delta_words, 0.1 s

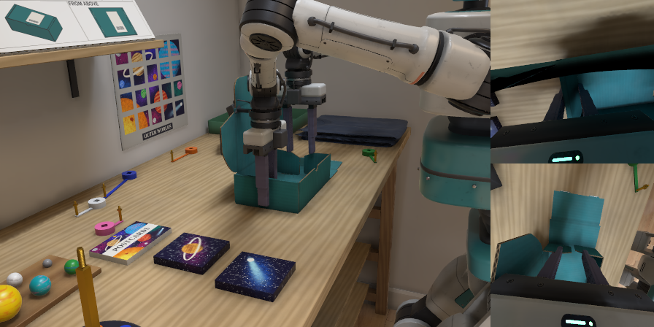R 134 337 1168, 3 100 -2, 89 -3 -46, 50. L 35 393 968, 0 100 0, 45 0 89, 31. Base. Camera 1216, -1 31 95, 100 4 0

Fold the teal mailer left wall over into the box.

R right 1 down 7 tipright 1 L left 4 down 2 near 5 close 10 B500500500
